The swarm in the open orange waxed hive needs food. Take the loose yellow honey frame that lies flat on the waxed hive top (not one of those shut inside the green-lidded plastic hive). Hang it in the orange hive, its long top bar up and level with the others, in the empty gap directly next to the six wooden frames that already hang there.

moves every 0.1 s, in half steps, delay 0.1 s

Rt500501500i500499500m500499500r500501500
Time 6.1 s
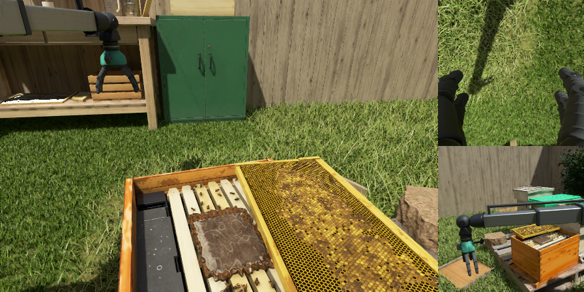C525 R396554514500600500401500485126t518426647i518574647m482574647r482426647e390493490

R519500498500506500500t500505500i500495500m500495500r500505500
R544500494500514497500
R564500491500520497500t500504501i500494502m500494502r500506502
R573500490500524497500t500516503i500476504m500476504r500524504
R580500487500526497500t500504502i500492502m500492502r500508502
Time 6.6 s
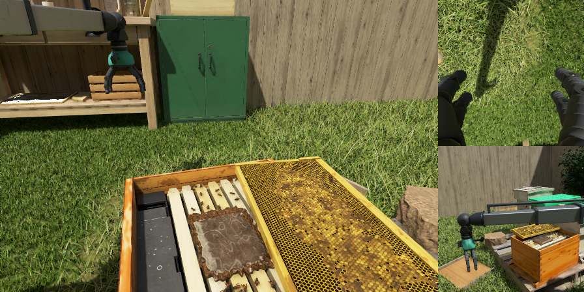C525 R407554513501600500400501497120t518432647i518567648m482567648r482433648e397493489

R582500483499528496500t500513502i500479502m500479502r500521502
R589500478499530496500t500491497i500513496m500513496r500487496
R590500476499530496500t500492497
R595500473499532496500
R599500468499534496500
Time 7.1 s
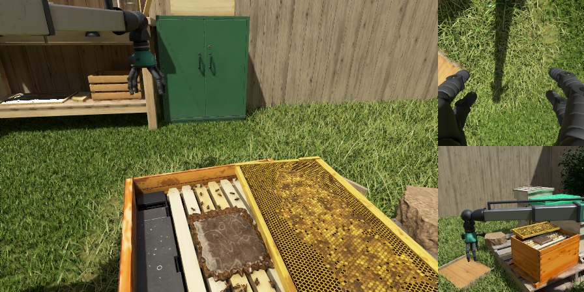C525 R431554507505600499403505525115t518433647i518564648m482564648r482436648e416493485

R602500462498534494500
R601500458496534495500
R605500453496536495500i500501500m500501500r500499500
R607498449498538494500
R606498444496540495500
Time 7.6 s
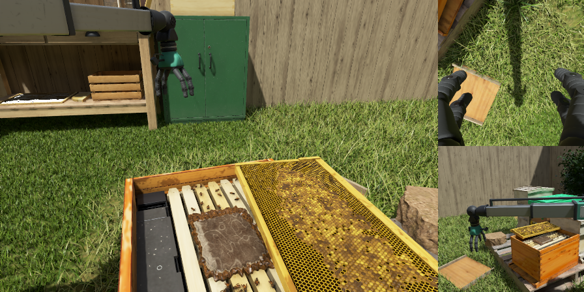C525 R460554495508600494418510556121t518432647i518568646m482568646r482432646e441493478

R604498438496540495500
R605498433496540495500
R602498430495540496500
R601498425495542496500
R601498421495542496500
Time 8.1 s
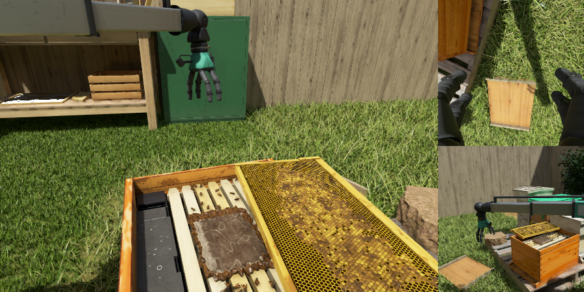C525 R489554476508599487446515583121t518432647i518568646m482568646r482432646e467493466

R597498416495542496500
R593498414495542496500
R589498409494542499500
R586498409494542499500
R581498408494542499500
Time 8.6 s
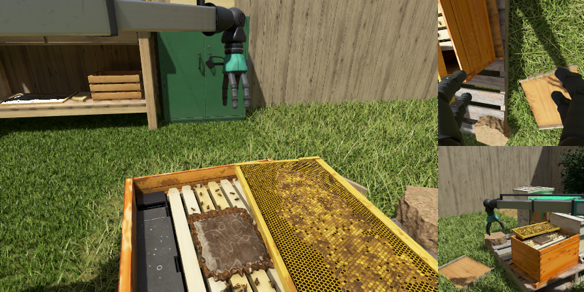C525 R515553451503598480484520597121t518432647i518568646m482568646r482432646e493493448

R576496405493542500500
R572496403493542500500
R570496404494542499500
R564496403494542499500
R560498404494542502500
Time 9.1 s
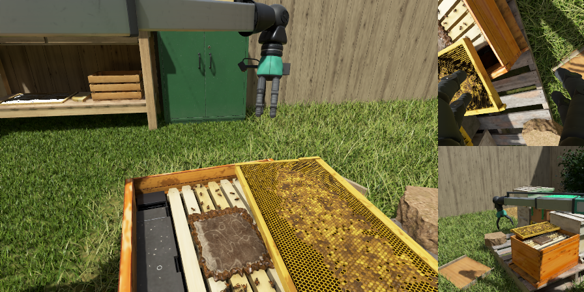C525 R535552424493597476524525594121t518432647i518568646m482568646r482432646e517493427

R556498405494540502500
R553498404494540502500
R547496406495540504500
R545496410495538504500
R542496413495538504500
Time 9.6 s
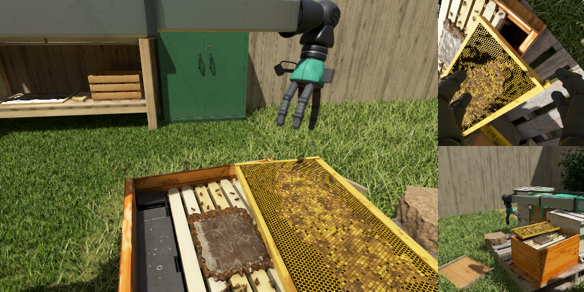C525 R549551398481595476558531576121t518432647i518568646m482568646r482432646e537493403

R540496414497536502500
R536496415497536502500
R532496420495534504500
R530498424496532505500
R527498427498532504500
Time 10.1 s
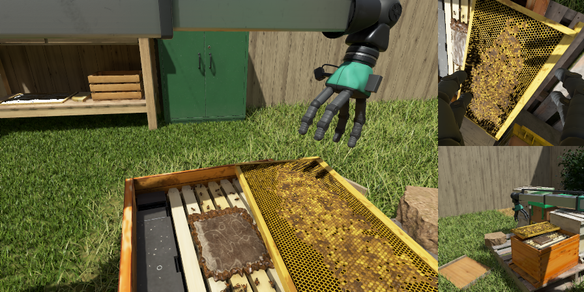C525 R559550374470594481579535551121t518432647i518568646m482568646r482432646e553493379

R525498431498530504500
R523496435497530502500
R521496439498528501500
R519496443500526503500
R519498445500524503500
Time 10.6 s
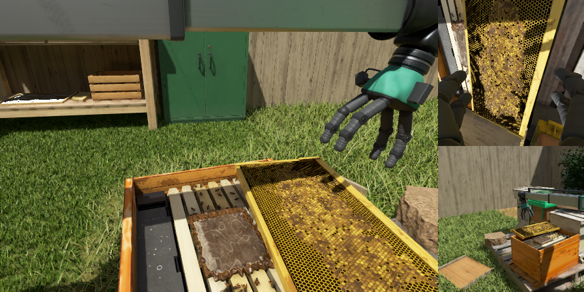C525 R565550356463592490589538526121t518432647i518568646m482568646r482432646e563493358

R518500451500522503500
R511498464500514503500
hold
R500500497
hold
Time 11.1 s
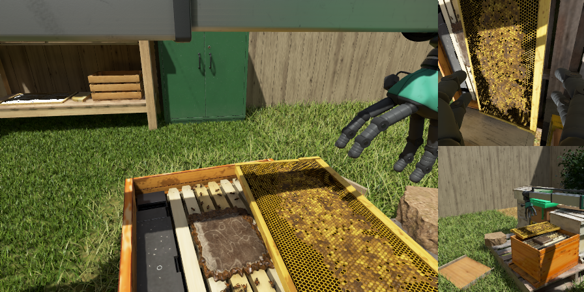C525 R568549347460592495591540513121t518432647i518568646m482568646r482432646e568493345

hold
R500504500
R500514500500502500500e501514502
R500530500e501530502
R500542500500500500500e498540501
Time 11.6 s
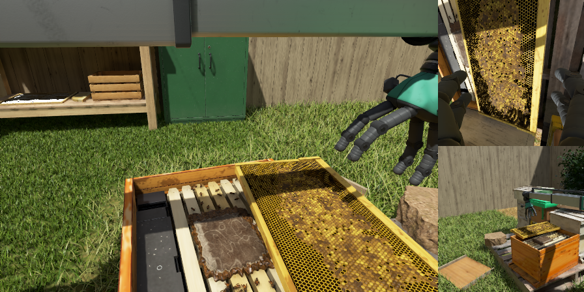C525 R568551347460592495591540513121t518432647i518568646m482568646r482432646e568494345

R500552500e496544501
R500558500e493544500
R500556500e494542499
R500554500e498542501
R500554500e500542500
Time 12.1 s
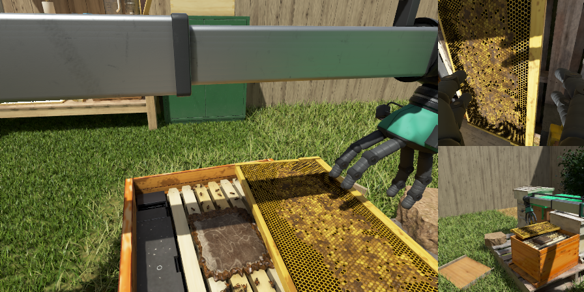C525 R568564347462592495591538513121t518432647i518568646m482568646r482432646e567506344

R500552500e501542502
R500552500e501542502
R500552500e501542502
R500546500e504542502
R500534500e508538501
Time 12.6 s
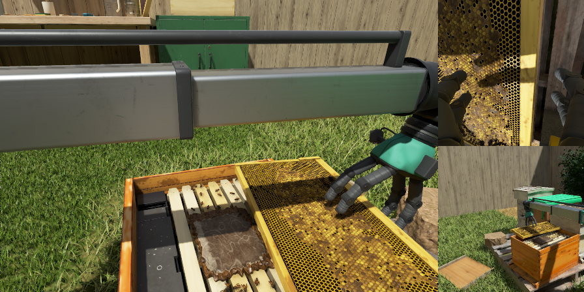C525 R568577347461592495591539513121t518432647i518568646m482568646r482432646e567519345

R500516500e506518501
hold
hold
hold
hold
R485502497t500506500i500494500m500494500r500506500
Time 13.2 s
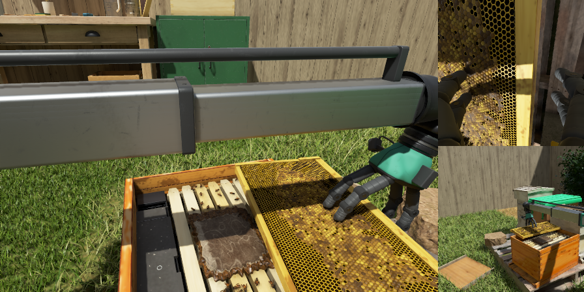C525 R568580347460592495591540513121t518432647i518568646m482568646r482432646e568524345

R470502493
R466500491i500495500m500495500r500505500
R468500491500498500500t500502500i500495500m500495500r500505500
R481500495i500495500m500495500r500505500
R492498499t500502500i500499500m500499500r500505500
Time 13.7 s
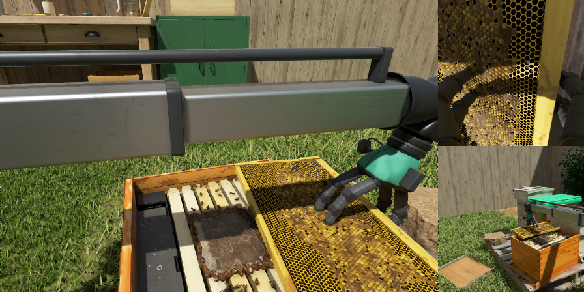C525 R561580345460592495591540513109t518438647i518563646m482563646r482438646e561524343

Rt500503500r500506500
Rt500504500r500506500
R497500500499500498500r500506500
Rt500503500r500507500
Rr500507501
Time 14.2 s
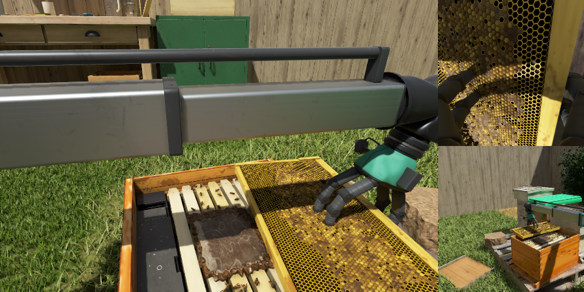C525 R560580345460592494591540513108t518441647i518566645m482566645r482444646e561524343

Rr500507501
Rt500502500r500507501
Rt500497500
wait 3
Rr500502500
Rt500514501i500474503m500474503r500523500
Rt500530500i500452500m500452500r500544494
Rt500541495i500436491m500436491r500560484
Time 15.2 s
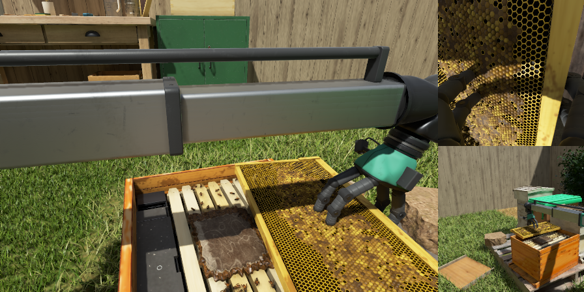C525 R561580345460591494590541513100t518445647i518561646m482561646r482446646e561524343

Ri500443490m500443490r500558485
Rt500531495
Ri500469492m500470492r500550486
Ri500481496m500482496
Ri500485497m500486497
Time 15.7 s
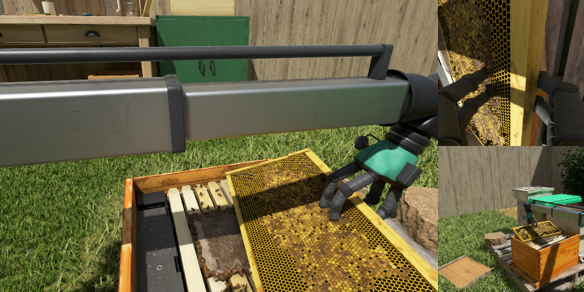C525 R559578346455589493588546513042t519461646i518519644m482518644r482459646e563523345

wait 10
R508516494
R508506494e477488490
R505494494e477478490
R506492495t500519497i500482494m500483494r500544486e480478490
Rt500514498i500477491m500477491r500538488
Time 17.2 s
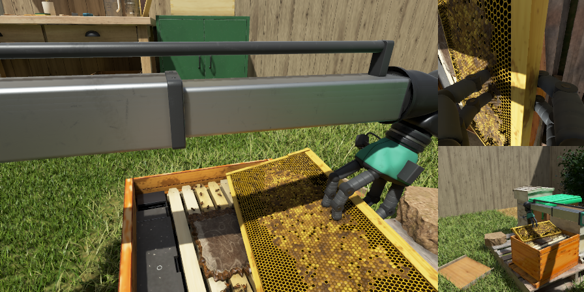C525 R559576346455589493588545513039t519467646i518522647m482521647r482465645e562521344

Ri500474489m500474489r500534489
Ri500475490
hold
hold
R505510506503496488500
R507510515503490488500
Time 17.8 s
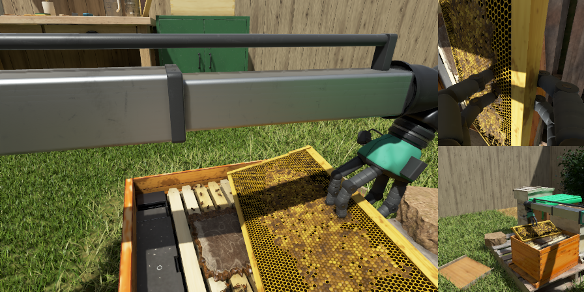C525 R560575345455589493588545513037t519469646i518522647m482522647r482468645e563520344

R505510524503488488500
R507510525502486486500
R509510528500484487500
R510510530503484488500
R509510526503486488500
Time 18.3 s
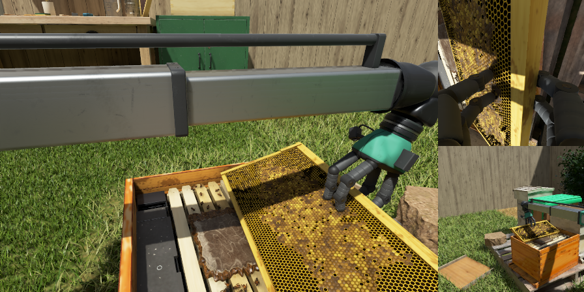C525 R561575351456589488586545523037t519469646i518522646m482522647r482468645e563520351

R509510521503488488500r500534489
R507510515503492488500
hold
hold
hold
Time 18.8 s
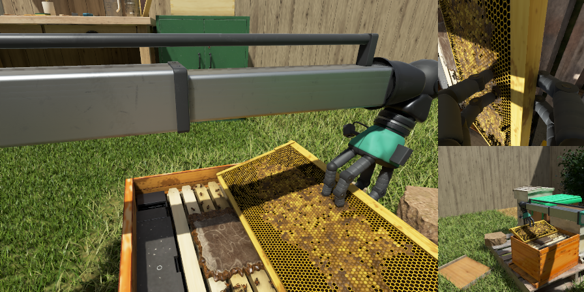C525 R561575354458589485585545528037t519469646i518522646m482521647r482468645e563520356

R505506504
R505492504m500475489e483482498
R504474502r500534490e483466498
R504460502r500532490e486458498
R504454502e493456500
R504454502t500508498e494456499
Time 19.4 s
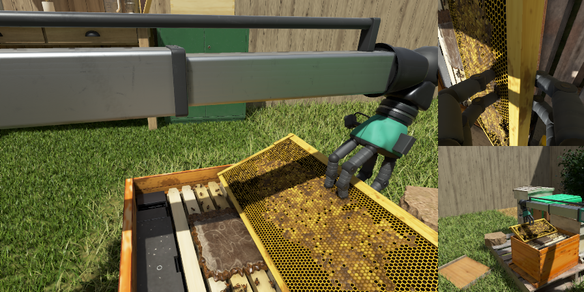C525 R561569354459590485585544528031t519472646i518520646m482520647r482472645e563513356

R504458502r500526491e492458499
R504468502e490464497
Rt500505499m500478489
Rr500523492
hold
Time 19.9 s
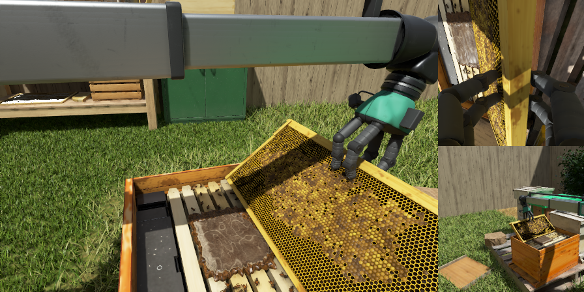C525 R562559354461591486587541529025t519476645i518517646m482517646r482477645e562503356

hold
R498500501t500503500i500482492m500480490r500521493
R489500498t500502500i500491497m500490496r500511497
R475502494503500498500t500500499i500501500m500501500r500500501
R464502489t500498500i500501500m500501500r500498500
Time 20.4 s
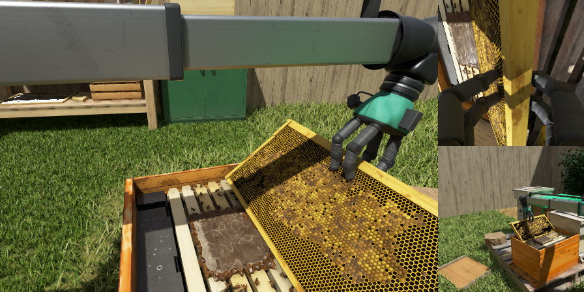C525 R561560354461591486587541529026t519476645i518518646m482518646r482479644e561503356

R456502486503500498500
R453500485t500501500r500498500
R455500484502502499500r500501500
R459500486i500492498m500492498r500501500
R463498488t500501500i500491498m500491498
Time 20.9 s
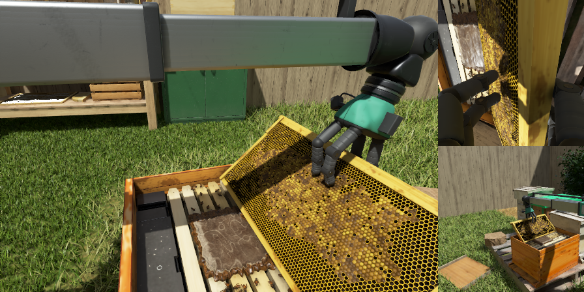C525 R551560351463592488587539529032t519476645i518525647m482525647r482477645e551503352

R476498491i500490497m500490497
R485500494i500491498m500491498
Ri500492498m500491498
Ri500492498
Ri500492498
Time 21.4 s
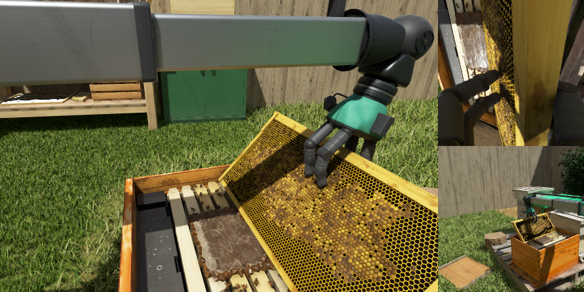C525 R548560350463592488588539529027t519477645i518520646m482520646r482477645e547503351

R492496496m500492499
R493484498e494484495
R493466498e494468495
R493454498i500492498e496458495
R496450498m500491497e498456497
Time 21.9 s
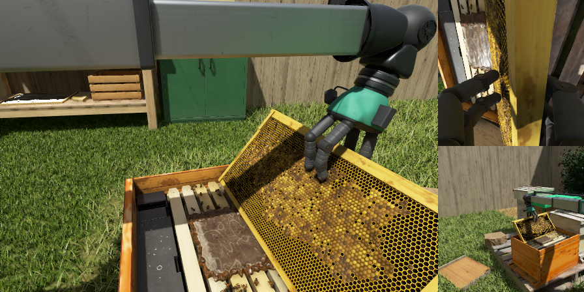C525 R547555350463592488587539529027t519477645i518520646m482520647r482477645e546500350

R496458498i500491497e498458497
R496472498m500491496e496472495
hold
Ri500492497
R496500498500500500500
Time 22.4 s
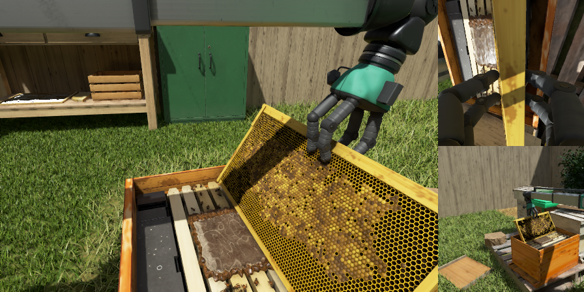C525 R547548350463592489588539529024t519477645i518517646m482518646r482477645e546491350

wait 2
Ri500495498m500494498
hold
Ri500496498m500495498
R496498498
R481502495502500496500
R466506491503500490500i500497499m500495499
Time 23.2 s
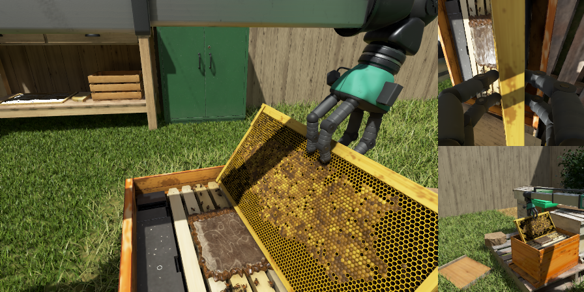C525 R547548350463592489588538529024t519477645i518517645m482518645r482477645e546491350

R452506486503500488500m500495499
R445508484505500486500
R438508482506500485500
R435510481505498484500m500493498
R438508482503498485500
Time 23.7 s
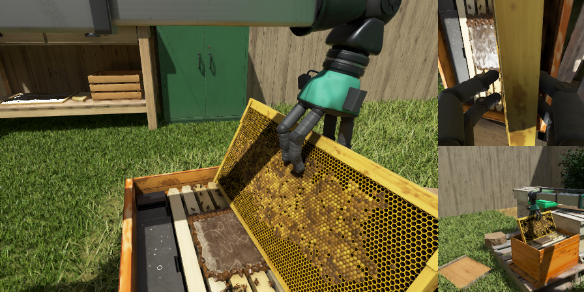C525 R535551347476597493592525531026t519477645i518519646m482520646r482477645e528491345

R442506484505500486500
R449504486506500488500m500492498
R456502488504500489500i500494499
R472500493
R488500497
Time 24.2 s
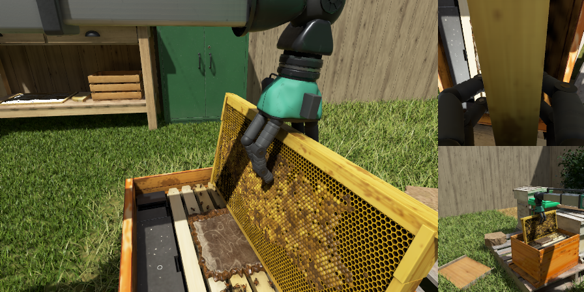C525 R522552343488599497594512532025t519477645i518518646m482519646r482477645e507491339

Rm500494498
Ri500498499m500496498
Rt500501500
R499496498i500499500m500497499
R500484500i500501500m500498499e498484501
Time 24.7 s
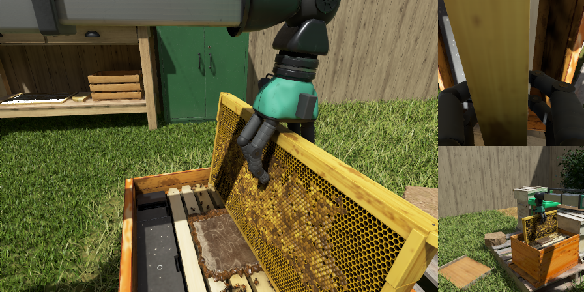C525 R522552343488599497594512532023t519476645i518515645m482516645r482477645e505491338

R500468500m500499499e498468501
R500456500i500501500e498460501
R500448500t500502499i500501500m500499499e501456502
R500448500t500501500m500499500e500456500
R499454498i500501500e497458500
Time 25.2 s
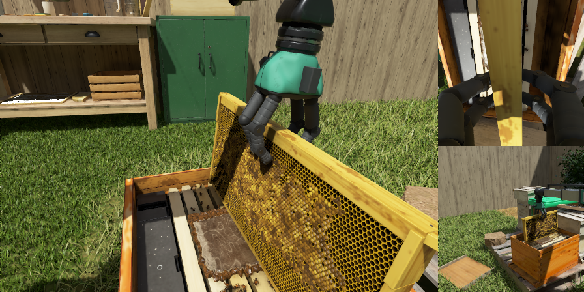C525 R522542343488599497594513532024t519478645i518517645m482518645r482477645e505483338

R499468498e496468501
hold
hold
hold
hold
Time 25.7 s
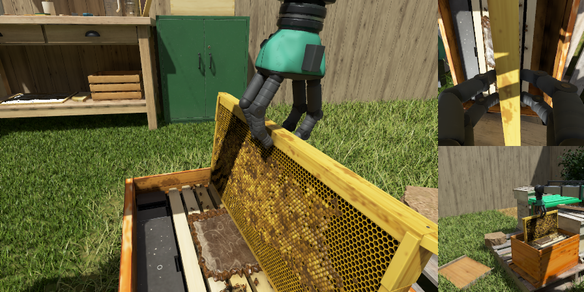C525 R522537343488599497594512532026t519477645i518519646m482519646r482477645e505476338

R496500491502496499500t500497501i500500501m500500501r500499502
R495500484503494500500i500497501m500501501r500502502
R495500486503496500500i500502501m500501501
Ri500501500r500505500
Rr500505500
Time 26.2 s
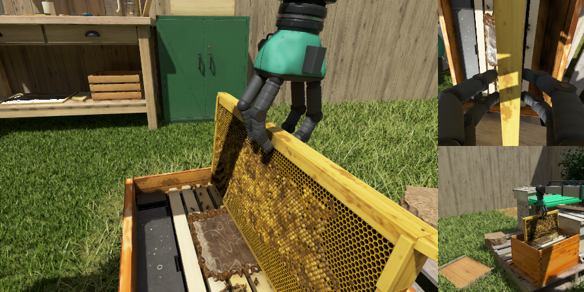C525 R521537341488599498593511535030t519474646i518521647m482520647r482478647e504476336

Rr500505500
Rt500507498i500488496m500488496r500510496
Rt500521493i500469486m500469486r500528486
Rt500531485i500455472m500455472r500542473
Rt500529484i500454469m500455468r500547468
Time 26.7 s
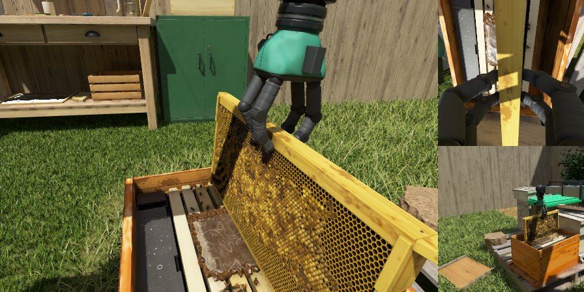C525 R521537341488599498593512535021t519481645i518518646m482517646r482480646e504476336

Rm500456470
Rt500528485m500456469r500546469
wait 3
R500494500
R500482500e502484499
R500470500e502472499
R499468498e502472499
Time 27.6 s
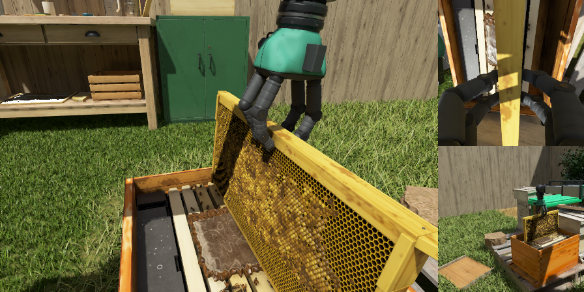C525 R521536341488599498593512535020t519482644i518517646m482517646r482481646e504475335

R500470500
Re503496500
Re503508500
Re502512499
Re502512499
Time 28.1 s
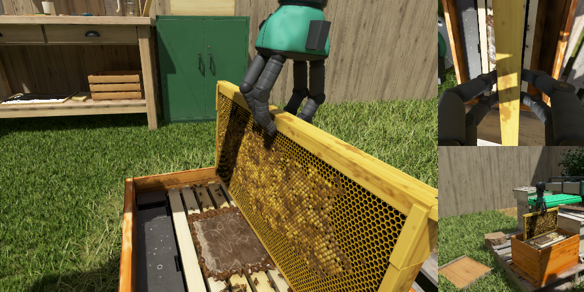C525 R521531341489599498593511535020t519481644i518517646m482516646r482481646e504469336

Re502510499
Re502510499
Re503510500
R511498504e512510506
R527498512500502500500
R540498520500504500500e539510518
R548496524500504497500
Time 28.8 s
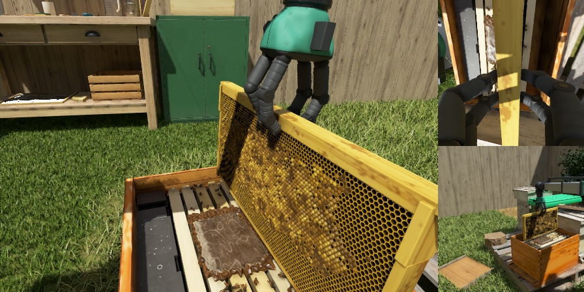C525 R524531342488599498593512535020t519481644i518517646m482516646r482481646e507470337

R551496524500504497500e545510523
R551498524500504497500e545510523
R547498525500502497500e541512521
R539498521500502497500e536510521
R524498512
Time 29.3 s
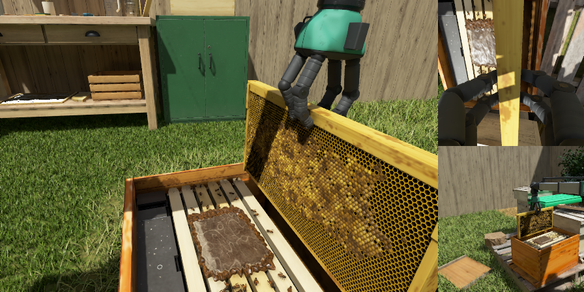C525 R538531349490600498594510531020t519481644i518517646m482516646r482481646e519469343

R508496504
Re498510501
Re498510501
Re500512500
Re500512500
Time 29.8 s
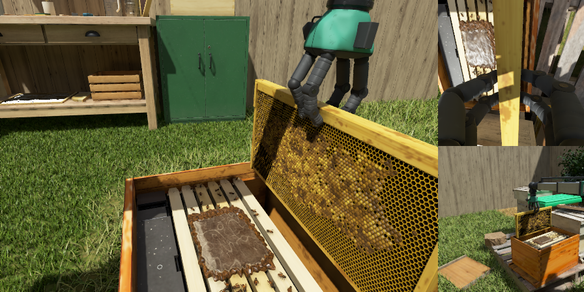C525 R541531350491600499595509531020t519481644i518517646m482516646r482481646e522469344

Re500512500
Re500512500
R500500500e503514500
R500506500e503520500
R499514498e502526499
R499524498e500530500
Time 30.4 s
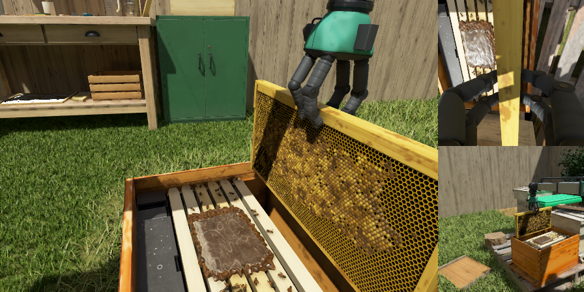C525 R541532350491600499595509531020t519481644i518517646m482516646r482481646e522470344

R499534498e498536501
R500542500e498540501
R500544500e498542501
R498544501e498542501
R497544500e498542501
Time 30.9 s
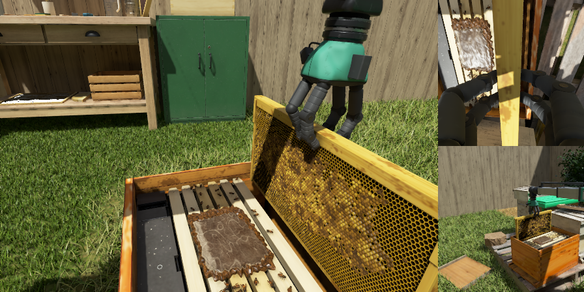C525 R541542350491600499595509531020t519481644i518517646m482516646r482481646e522480344

R499542498e500542500
R500544500e500542500
R500542500e501542502
R500542500e498542501
R499544498e498542501
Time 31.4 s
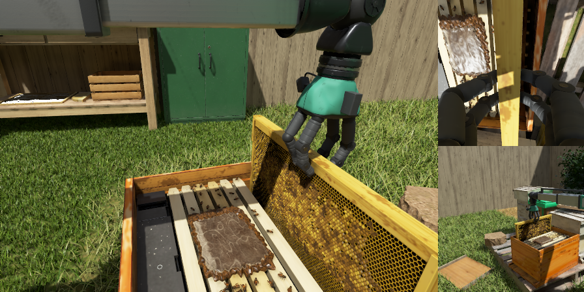C525 R541554350491600499595509531020t519481644i518517646m482516646r482481646e522493344

R499544498e498542501
R500542500e500542500
R500542500e498542501
R500542500e498542501
R499542498e498542501
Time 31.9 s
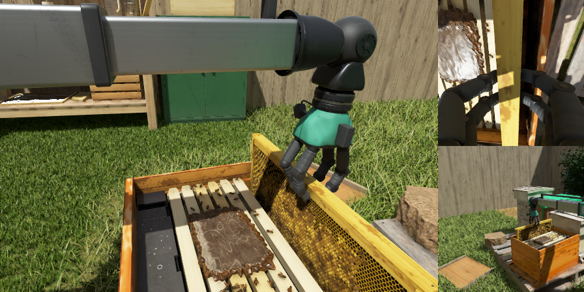C525 R541567350491600499595509531020t519481644i518517646m482516646r482481646e523505344

R499542498e498542501
R500542500e498542501
R498540501e500542503
R498534501e500540503
R500524500e502536499
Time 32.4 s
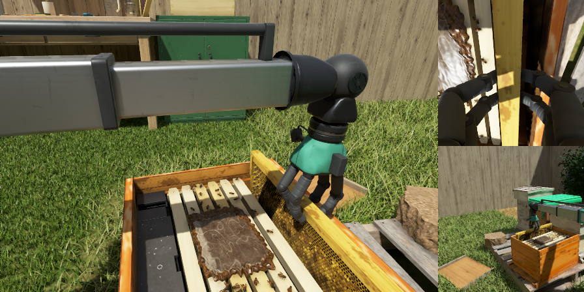C525 R541579350491600499595509531020t519481644i518517646m482516646r482481646e522518344

R500512500e503526500
Re498516501
R499496498e498510501
Re498510501
Re500510500
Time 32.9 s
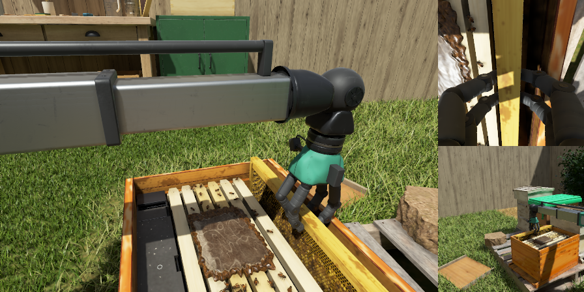C525 R541583350491600499595509531020t519481644i518517646m482516646r482481646e522521344

Re498510501
Re498510501
Re498510501
R497496500e497510502
R486496498498500501500e488510501
R478496497497500502500e484510502
Re488510501
Re497510500
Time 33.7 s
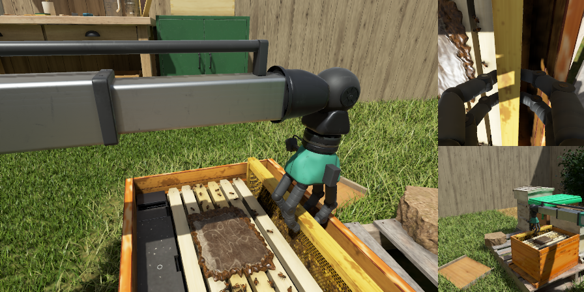C525 R538583350490599497595510531020t519481644i518517646m482516646r482481646e520521345

Re502510499
Re499510498
Re499510498
Re499510498
R500500500e502514499
